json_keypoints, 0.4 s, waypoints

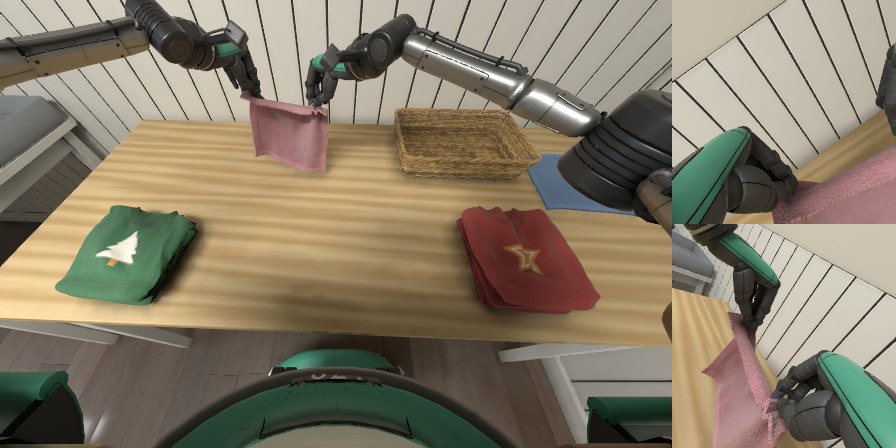R 656 42 232, 18 29 -94, 75 58 32, 0, tips 15 53 119, 24 60 126, 4 52 123, -12 52 122, -27 54 109. L 693 194 248, 30 -15 -94, -94 13 -32, 0, tips 14 -45 124, 21 -50 125, 1 -52 128, -13 -47 122, -27 -49 110. Base. Head 0 49. Camera 124 0 501, 57 0 -82, 0 -100 0
{"right": {"points": [634.7, 6.8, 345.0, 649.0, 36.0, 229.1, 663.9, 47.6, 235.6], "thumb": [15.1, 52.5, 119.1], "index": [23.7, 60.2, 125.9], "middle": [4.4, 52.4, 122.6], "ring": [-12.4, 51.9, 122.0], "little": [-27.4, 53.8, 109.1]}, "left": {"points": [656.7, 212.8, 361.3, 683.3, 195.6, 245.1, 702.0, 192.9, 251.5], "thumb": [13.5, -44.6, 124.4], "index": [20.8, -49.7, 125.2], "middle": [0.7, -52.4, 127.5], "ring": [-12.6, -46.6, 122.0], "little": [-27.3, -49.1, 109.5]}, "base": [0.0, 0.0, 0.000], "head": [-0.001, 0.849]}

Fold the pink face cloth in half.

{"right": {"points": [667.5, -45.4, 378.3, 689.5, -12.0, 264.7, 704.3, -1.1, 272.5], "thumb": [18.6, 70.5, 108.0], "index": [19.7, 38.2, 116.9], "middle": [4.7, 47.8, 120.4], "ring": [-12.4, 51.8, 122.0], "little": [-27.2, 54.3, 109.1]}, "left": {"points": [672.5, 172.2, 389.0, 706.8, 152.2, 275.4, 724.9, 149.2, 283.1], "thumb": [20.0, -79.5, 105.4], "index": [19.2, -31.3, 115.9], "middle": [4.8, -37.6, 119.1], "ring": [-12.6, -47.4, 121.9], "little": [-27.1, -49.5, 109.5]}, "base": [0.0, 0.1, 0.000], "head": [-0.001, 0.848]}
